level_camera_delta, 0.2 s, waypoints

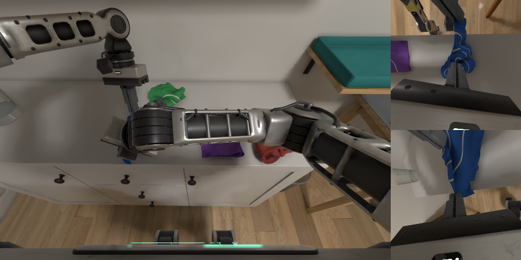R -189 363 218, -58 75 33, 78 62 -2, 3. L -186 353 335, 4 92 -40, -97 13 22, 2. Base. Head 0 54. Camera 1285, 0 81 58, 100 0 0

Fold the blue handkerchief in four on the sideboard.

R520510500499497498497 L520510500501499498501 B501500500 E503497
